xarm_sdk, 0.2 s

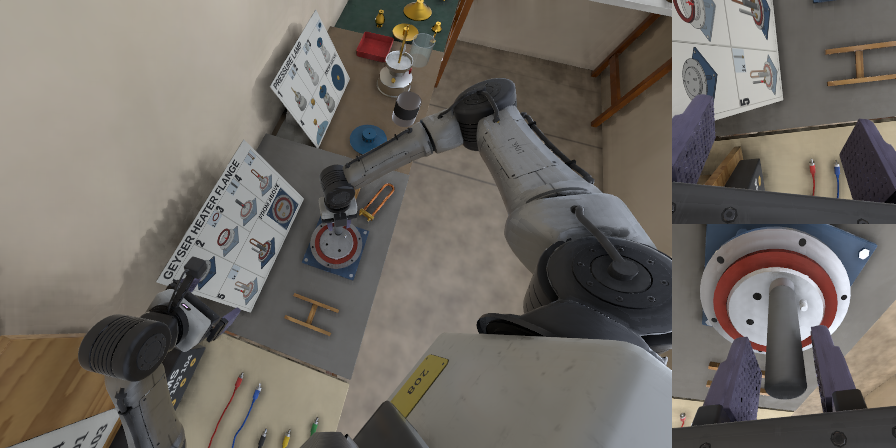R 398 -244 968, -12 8 -99, -56 -83 0, 40. L 406 104 1143, 17 -41 -90, -98 -16 -11, 94. Base. Head -44 69. Camera 200 -39 1684, 26 -25 -93, -70 -71 0
right.set_servo_cartesian([398.4, -244.1, 968.4, 179.9, 8.3, -34.3])
right.set_gripper_position(360)
left.set_servo_cartesian([406.3, 104.1, 1143.4, -172.7, -25.3, -83.7])
left.set_gripper_position(850)
base.move(0.0, 0.0, 0.0)
head.move(-44.5, 68.7)

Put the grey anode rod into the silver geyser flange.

right.set_servo_cartesian([397.5, -243.5, 961.8, 179.9, 1.3, -34.4])
left.set_servo_cartesian([406.5, 104.0, 1143.9, -172.7, -25.3, -83.8])
base.move(-0.1, 0.2, 0.0)
